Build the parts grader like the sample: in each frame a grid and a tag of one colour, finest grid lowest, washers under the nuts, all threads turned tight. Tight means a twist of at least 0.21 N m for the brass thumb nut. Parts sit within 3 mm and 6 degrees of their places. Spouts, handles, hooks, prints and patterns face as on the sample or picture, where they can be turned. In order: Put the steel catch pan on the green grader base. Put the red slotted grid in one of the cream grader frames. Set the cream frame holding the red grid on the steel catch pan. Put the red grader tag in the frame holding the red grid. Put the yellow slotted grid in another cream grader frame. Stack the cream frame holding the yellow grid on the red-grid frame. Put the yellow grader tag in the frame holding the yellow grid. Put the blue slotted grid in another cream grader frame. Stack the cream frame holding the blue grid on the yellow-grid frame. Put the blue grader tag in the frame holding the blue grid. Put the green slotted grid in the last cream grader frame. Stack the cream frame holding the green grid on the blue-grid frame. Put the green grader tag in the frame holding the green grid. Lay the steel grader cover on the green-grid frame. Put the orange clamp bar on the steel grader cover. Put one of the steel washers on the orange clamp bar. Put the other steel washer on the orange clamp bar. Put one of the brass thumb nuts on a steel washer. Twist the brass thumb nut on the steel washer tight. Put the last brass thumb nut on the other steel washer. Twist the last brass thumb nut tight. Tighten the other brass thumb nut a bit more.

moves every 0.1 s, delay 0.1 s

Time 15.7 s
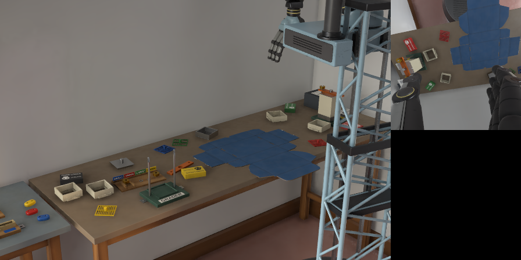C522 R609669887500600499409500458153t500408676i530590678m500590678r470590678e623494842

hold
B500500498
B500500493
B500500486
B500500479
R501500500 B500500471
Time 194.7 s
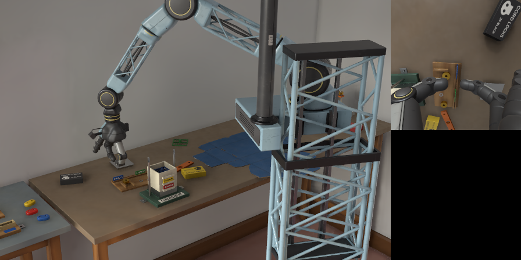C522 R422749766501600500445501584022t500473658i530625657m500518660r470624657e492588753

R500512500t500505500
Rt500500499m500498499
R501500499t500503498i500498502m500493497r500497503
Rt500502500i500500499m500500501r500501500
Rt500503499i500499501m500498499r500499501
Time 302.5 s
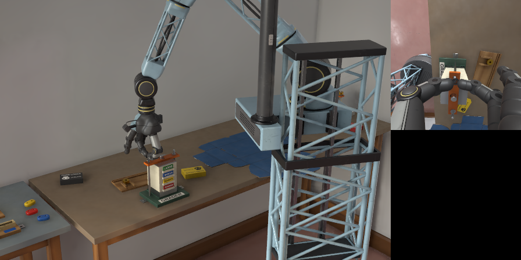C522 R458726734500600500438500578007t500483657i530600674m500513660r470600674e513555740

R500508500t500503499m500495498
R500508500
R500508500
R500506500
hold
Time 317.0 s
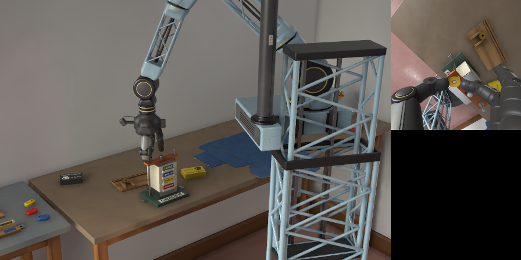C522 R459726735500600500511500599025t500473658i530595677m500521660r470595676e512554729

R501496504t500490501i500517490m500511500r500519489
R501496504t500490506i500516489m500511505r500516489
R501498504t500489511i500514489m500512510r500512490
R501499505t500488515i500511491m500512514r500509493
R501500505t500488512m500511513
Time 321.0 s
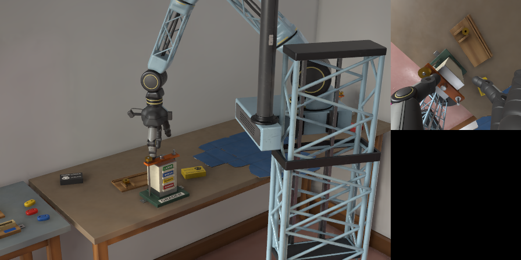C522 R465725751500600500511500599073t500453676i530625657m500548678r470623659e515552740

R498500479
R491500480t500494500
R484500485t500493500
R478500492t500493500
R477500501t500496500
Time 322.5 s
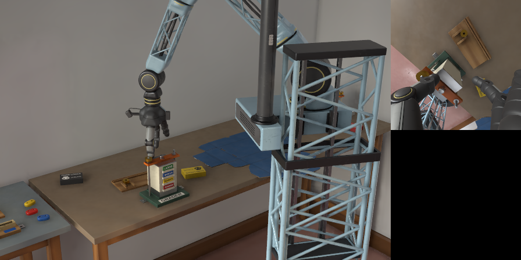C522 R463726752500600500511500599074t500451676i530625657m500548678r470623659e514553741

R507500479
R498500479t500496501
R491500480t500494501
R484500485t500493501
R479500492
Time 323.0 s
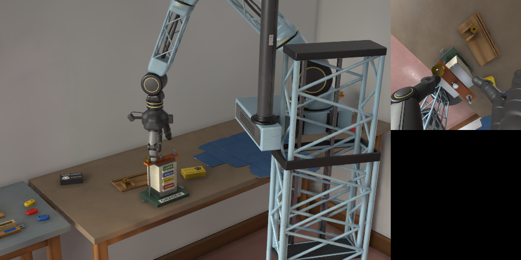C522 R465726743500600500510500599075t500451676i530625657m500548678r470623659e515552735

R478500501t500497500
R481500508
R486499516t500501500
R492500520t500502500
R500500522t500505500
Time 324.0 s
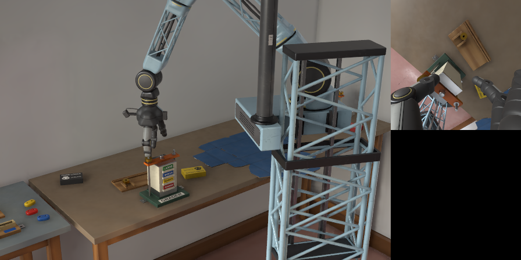C522 R461726753500600500512500599075t500451675i530625657m500548678r470623659e513554740

R515500493t500499501
Rt500498501
hold
Rt500499500
R500500498
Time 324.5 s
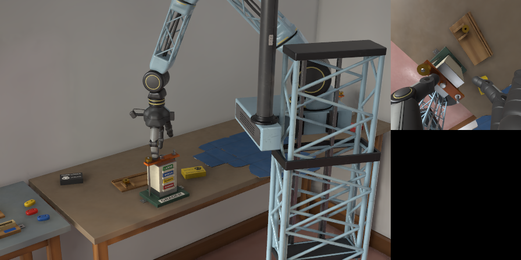C522 R466726751500600500511500599076t500449676i530625657m500548678r470623659e516552740

R500500489
R499500480e499500489
R495500477e497501487
R490500480e496502488
R484500486t500497500e494504490
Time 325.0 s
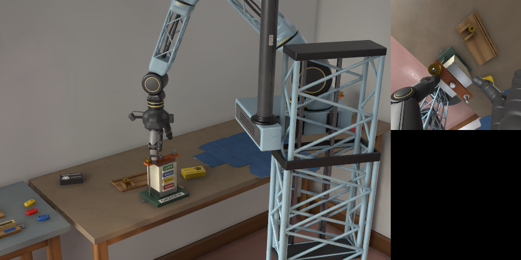C522 R465726743500600500510500599074t500451676i530625657m500548678r470623659e515552735

R479500492t500497500e493506493
R478500501e493507499
R481500509e494506505
R486499516e496505509
R492499520t500503501e498503512
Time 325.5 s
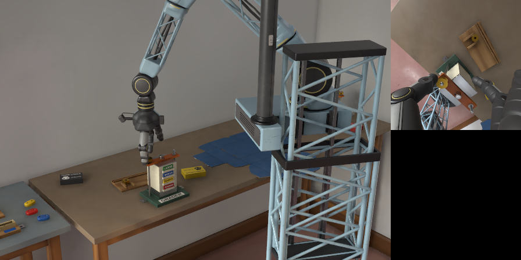C522 R456726743500600500510500599080t500446676i530625657m500548678r470623659e512555734

R500500523e501501514
R507500523t500507500e503499515
R517500520t500509500e506496513
R524500513t500509500e508494509
R529500502e510492504
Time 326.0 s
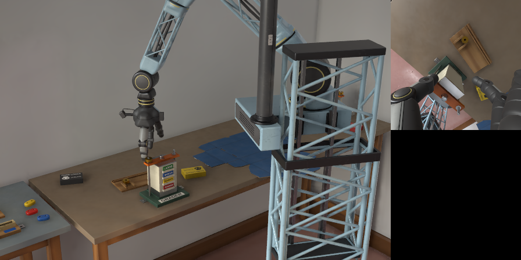C522 R459726753500600500512500599075t500451676i530625657m500548678r470623659e513554741

R525500494t500501500e509492499
R515500494t500498500e505494497
Re501498498
R501500500t500497500
hold
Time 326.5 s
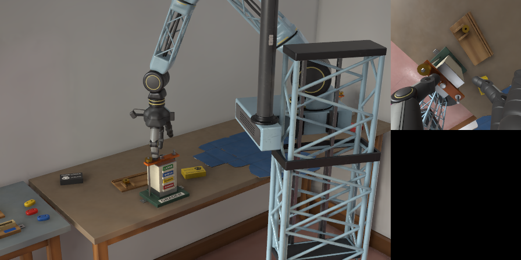C522 R466726751500600500511500599074t500451676i530625657m500548678r470623659e516552740

R501499500t500502498m500498500r500502498
R500491500t500506493m500495495
R499482501t500509487m500491489
R495476502500501500500t500510484m500490485
R491477504500502500500t500510488m500491487
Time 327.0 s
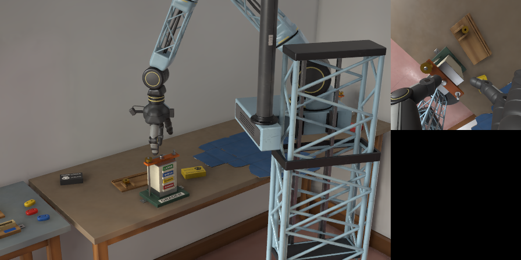C522 R466721751500600500511500599059t500458668i530625657m500540670r470622659e518550740

R481490507500503500500t500508493m500491493
R473504510500504500500m500497497
R466522512500505499500t500503499m500497499
R461533514500506500500t500497506m500496498r500502498
R460542514500507500500i500497503m500489497r500499500
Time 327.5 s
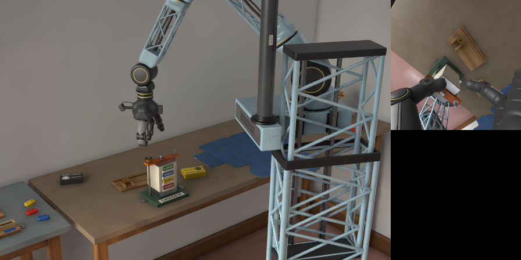C522 R451724756501600500519500598039t500468658i530625657m500530660r470622660e511557741

R462544514500507501500t500496501i500499500m500499500r500503497
R466546512500506501500t500502497i500500499m500503501
R471547510501504501500i500502498
R478546508501503501500
R485543505500502502500t500502499r500503497
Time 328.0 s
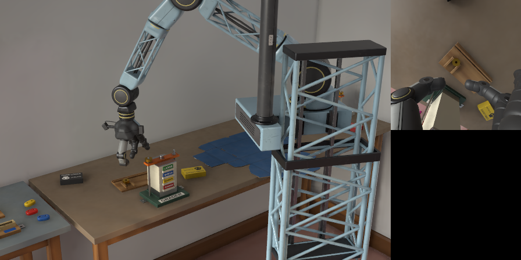C522 R435748762501600500528500596039t500467658i530625656m500529660r470621660e494580744

R492533503500502502500r500503497
R498522501
R500510499r500503497
hold
Rr500503497
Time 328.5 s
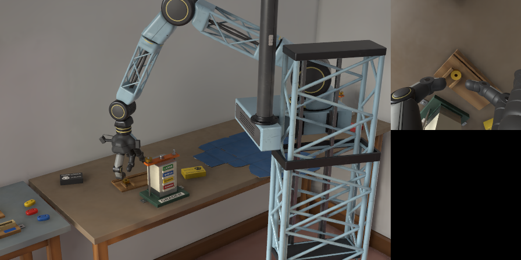C522 R433758763500600500529500596038t500468658i530625657m500529660r470619662e490589745

Rr500503497
R500501500r500503497
R500509501500499500500r500503497
R500517502500498500500
R501519502r500505496
R501515501
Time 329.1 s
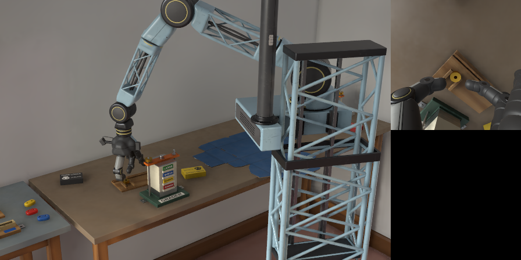C522 R433763763500600500528500596038t500468658i530625657m500529660r470616665e488593747

R501508500r500506495
Rr500505496
Rr500504496
hold
Rt500502500m500499500
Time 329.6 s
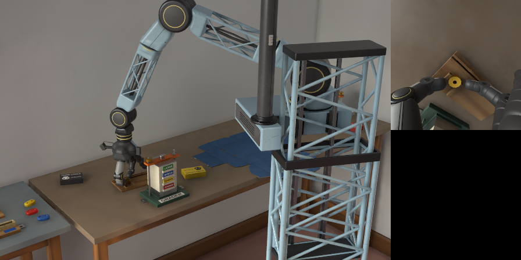C522 R433766763500600500528500596038t500468658i530625657m500529660r470623659e487595747

Rt500505500m500495500
hold
Rt500504500m500495500
Rt500503500m500495500
Rt500503500
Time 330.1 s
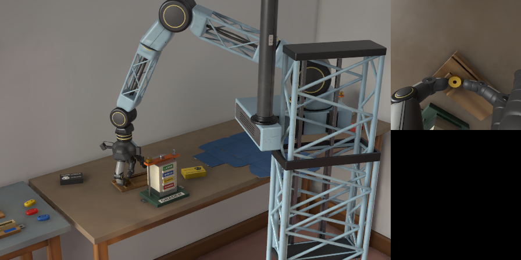C522 R433766763500600500528500596028t500473658i530625657m500524660r470624657e487595747

Rt500503500m500495501
Rt500504499m500495500
Rt500504499m500495500
Rt500499500m500499500
Rt500501499i500498502m500497498r500499501
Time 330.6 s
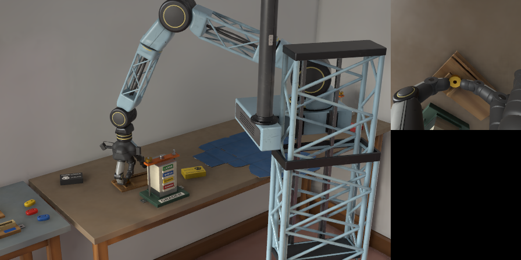C522 R433765763500600500528500596020t500476658i530625657m500519661r470624657e487595747

R500500500t500502498i500493506m500495497r500494505
Ri500493506r500493506
Rt500503498i500492506m500495498r500492506
Ri500492506r500492506
Rt500504498i500492506m500494498r500492506
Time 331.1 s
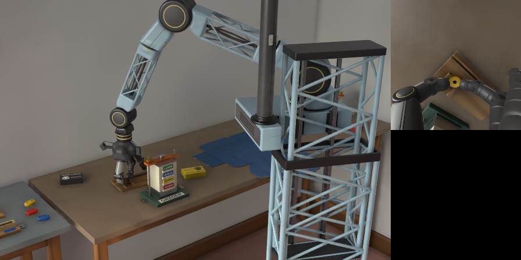C522 R433766763500600500528500596019t500476658i530616664m500518660r470616663e487595747

Ri500492505r500492505
R500498500t500505498i500492505m500493497r500492505e501499502
R500490500i500492505m500492497r500492505e504492501
R501479500t500506498i500492505r500492505e507483499
R504463499500497500500i500493504r500492505e514469498
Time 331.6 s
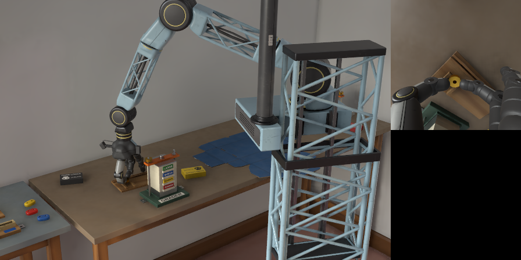C522 R433763763500600500528500596019t500476658i530604672m500518660r470604671e488594747

R508450498500492500500e521459498
R517443497500484500500e529451501
R526442495501475499500i500498501e535447504
R534445492500467499500e539447508
R539448490500461499500e543450511
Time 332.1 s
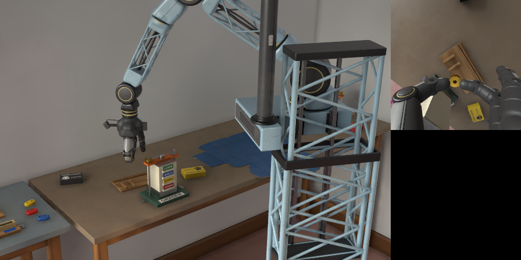C522 R442735761499600501495499600019t500476658i530598675m500518660r470598675e504567748

R543453490500458499500
R545455490500456499500
R545457489500456499500
R545459489500456499500
R543465489500457498500
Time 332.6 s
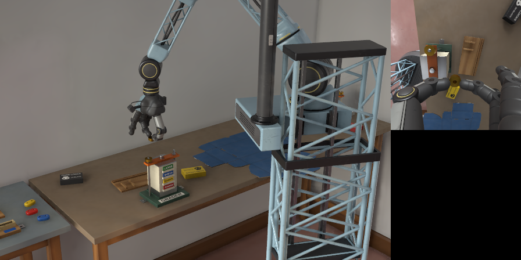C522 R462714756498600501433498574019t500476658i530598675m500518660r470598675e523549752

R541474490500460498500
R534489492500467498500
R526503494499474499500
R516519496499483499500
R509529498499490499500
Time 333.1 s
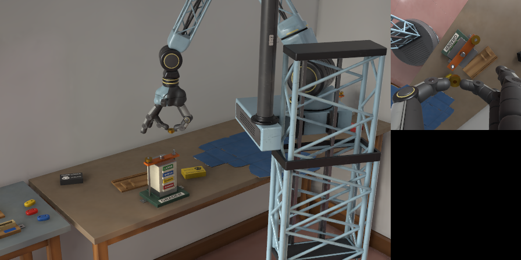C522 R479707752499600500403499524019t500476658i530598675m500518660r470598675e540538755

R504529499
R501522499
R501512500
hold
hold
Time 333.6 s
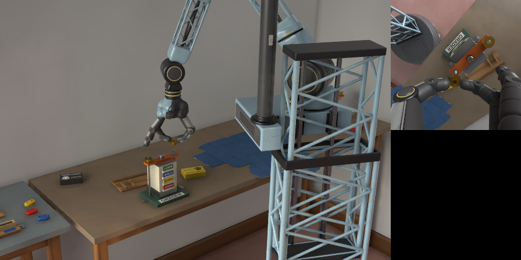C522 R481718752500600500402500519019t500476658i530598675m500518660r470598675e532544758

hold
R500505500
R499509500
R499511500
R499508500
hold
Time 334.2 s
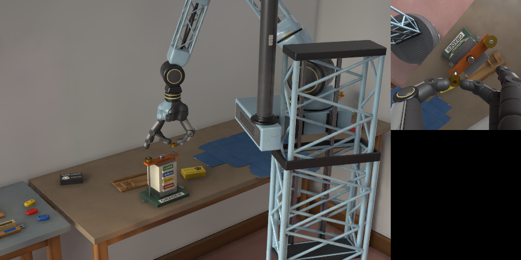C522 R481721752500600499402500519019t500476658i530598675m500518660r470598675e528547758

R501501500
hold
hold
R500502500
R500503500
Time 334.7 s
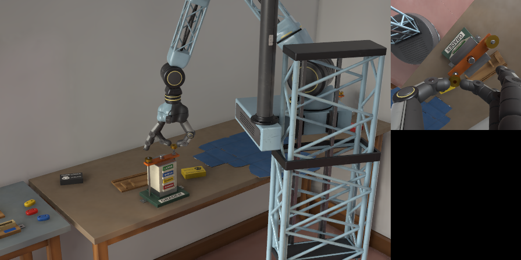C522 R481722752500600500402500519019t500476658i530598675m500518660r470598675e528547758

R500504500
R500504500
hold
hold
hold
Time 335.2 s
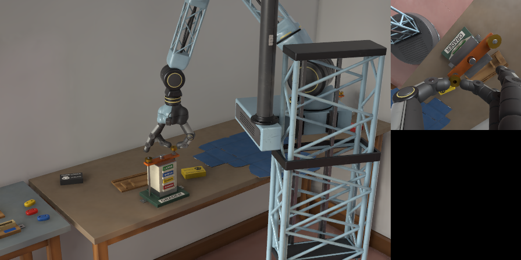C522 R481724752500600500402500519019t500476658i530598675m500518660r470598675e526548758

R500503500
R500506500
R500508500
R501506500501501500500
R501504500500511500500t500506497i500499500m500491496
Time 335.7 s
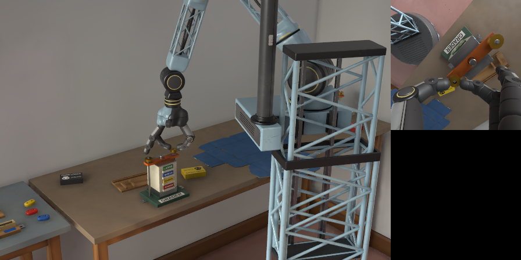C522 R481726752500600500402500519018t500476658i530598675m500517660r470598675e524549757

R501502501500523500500
R501502501500535500500i500498500
R501502501500542500500i500498501
R501502501500546500500
R501502501500548500500
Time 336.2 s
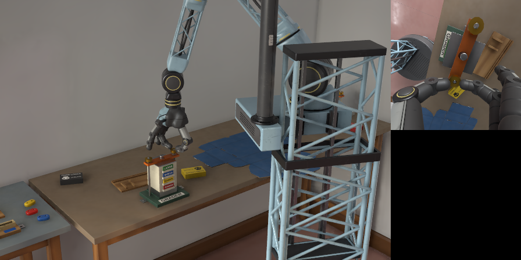C522 R481727752500600500429500571018t500476658i530595676m500517660r470598675e522549750

R502502501500548500500
R502502501500546500500
R502502501500540500500
R501502500500532500500
R501502500500519500500
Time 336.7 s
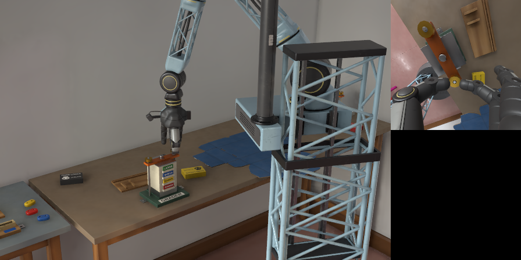C522 R481727752500600500495500600018t500476658i530595677m500517660r470598675e520548742

hold
hold
R501502500500503500500t500505498m500494498
R501502500500505500500t500502499m500498499
R500502500500506500500t500499500m500501500
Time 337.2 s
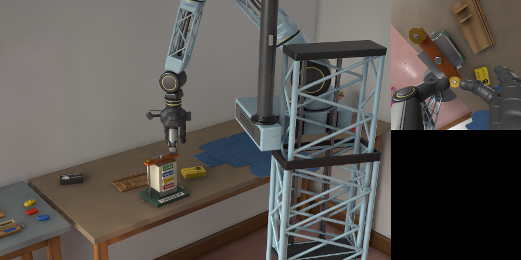C522 R482727752500600500505500600018t500476658i530595677m500517660r470598675e520548740

R500502500500505500500
R500501500500504500500t500498500m500501500
R501500500500503500500m500502500
R501498501500502500500t500496500m500504500
R501497502t500494500i500510495m500508500r500509495
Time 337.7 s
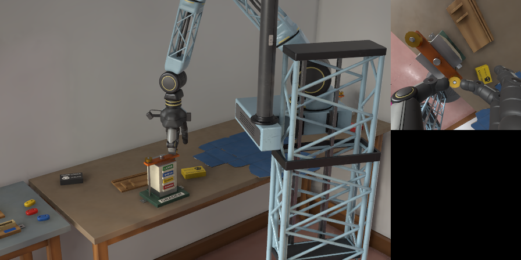C522 R482727752500600500511500599022t500474658i530595677m500519659r470598675e520549740

R500496503t500491501i500517491m500511501r500515491
R501496504t500490501i500522486m500512500r500516490
R501496505t500489507i500518487m500512505r500514490
R501498506t500489511i500513490m500511510r500511491e503498508
R501499506t500488515i500508494m500510514r500509492
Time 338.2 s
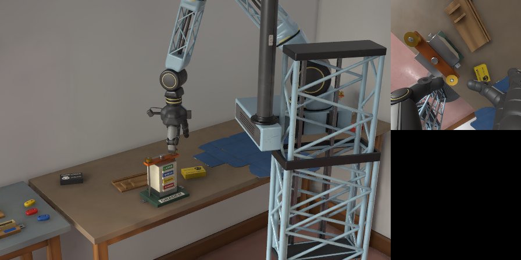C522 R482725754500600500511500599051t500461662i530618662m500535663r470617664e521547740

R501500506t500489511m500507511
R501500505t500493507i500501499m500507508
R501500504r500502499
R501500503i500502498m500503502
hold
